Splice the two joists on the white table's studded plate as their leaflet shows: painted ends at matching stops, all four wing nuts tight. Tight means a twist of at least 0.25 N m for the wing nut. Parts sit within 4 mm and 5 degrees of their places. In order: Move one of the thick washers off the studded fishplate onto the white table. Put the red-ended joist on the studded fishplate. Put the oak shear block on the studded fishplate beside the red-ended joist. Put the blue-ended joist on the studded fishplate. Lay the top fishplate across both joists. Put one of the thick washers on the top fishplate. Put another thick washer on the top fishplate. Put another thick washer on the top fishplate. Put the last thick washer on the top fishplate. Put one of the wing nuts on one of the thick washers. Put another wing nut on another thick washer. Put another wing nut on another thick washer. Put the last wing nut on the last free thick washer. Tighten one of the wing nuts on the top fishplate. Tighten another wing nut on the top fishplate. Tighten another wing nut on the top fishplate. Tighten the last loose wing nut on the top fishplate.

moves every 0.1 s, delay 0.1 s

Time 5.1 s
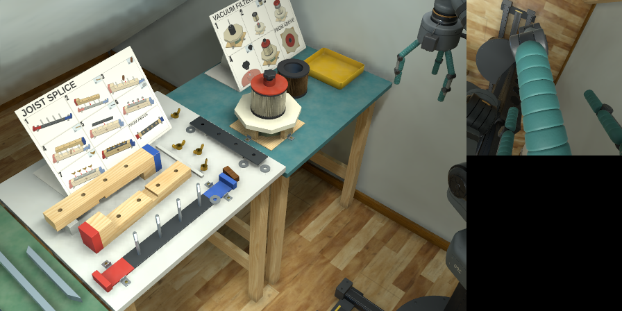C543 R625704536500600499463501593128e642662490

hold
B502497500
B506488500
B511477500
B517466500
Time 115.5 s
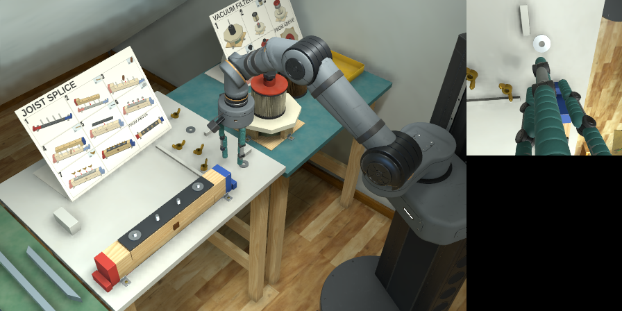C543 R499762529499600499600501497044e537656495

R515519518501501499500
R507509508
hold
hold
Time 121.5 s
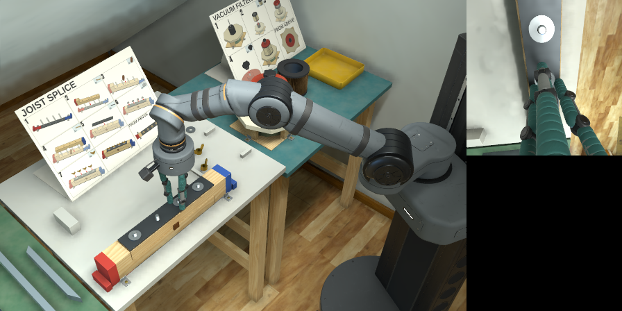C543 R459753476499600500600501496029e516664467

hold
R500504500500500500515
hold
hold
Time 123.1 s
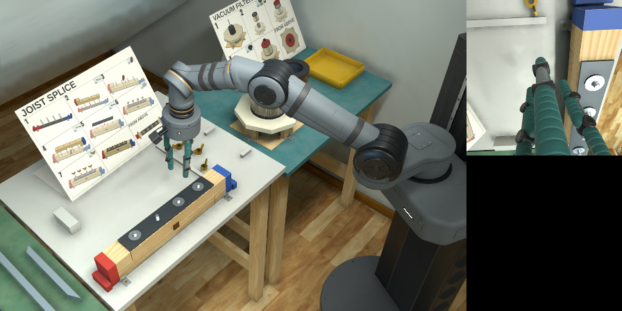C543 R459753513491600500600509496044e517666489

R500511554501500503500
R499511553501500503500
R499511553501500504500
R500511554500500504500
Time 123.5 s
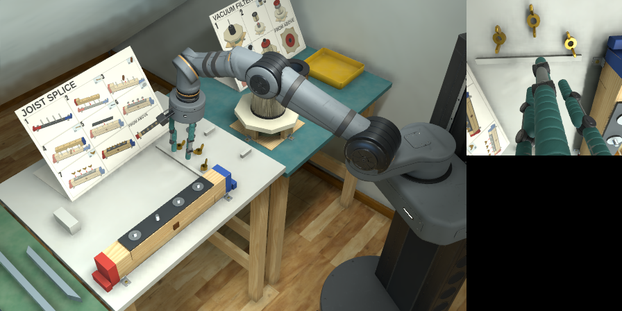C543 R458758536487599501599513496044e517671505

R500511553500500504500
R500511554500500504500
R499511552501500505500
R499510551501500505500
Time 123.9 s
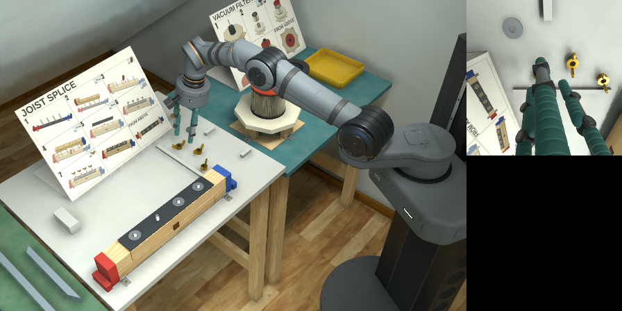C543 R458763560482598500598518496044e517679523

R499509545500500504500
R500508537500500503500
R499504520
R498501505
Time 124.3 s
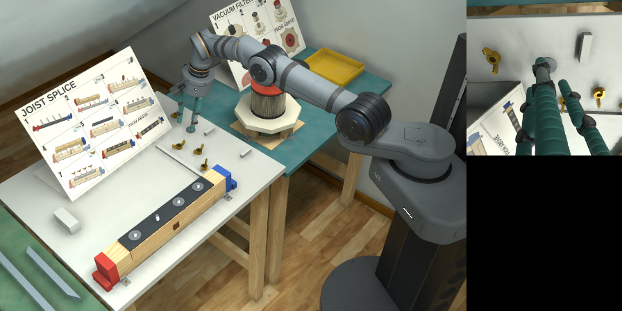C543 R459766575478598500598522496044e520687537

R498499499
hold
hold
hold
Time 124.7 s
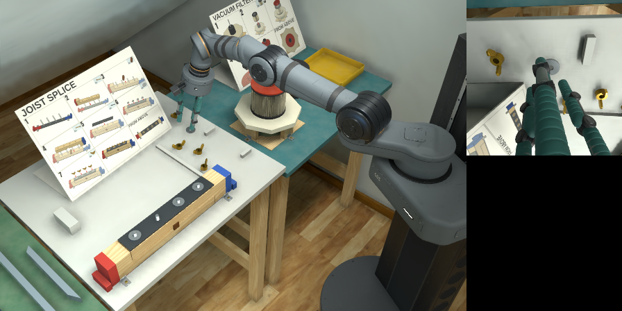C543 R458766575478598501597522496044e520687537

R497509498500500500503
R496517498
R497517500
R498510501
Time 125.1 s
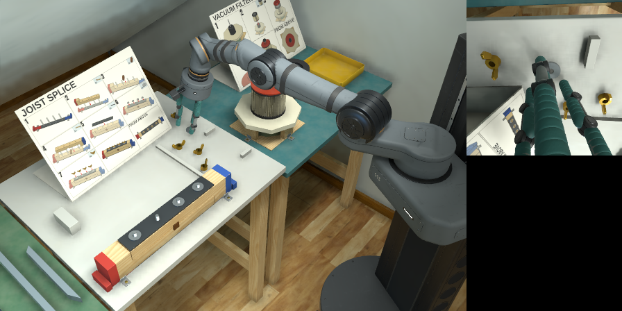C543 R457771575478598500598522496047e519691538

R499504500500500501500
hold
hold
R499502500500500500479
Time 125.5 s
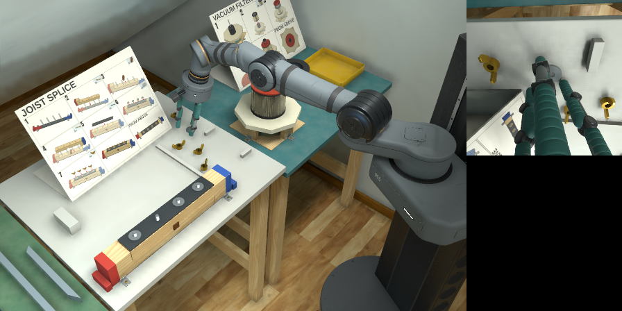C543 R457772575477597500597523496047e519692538

hold
hold
hold
hold
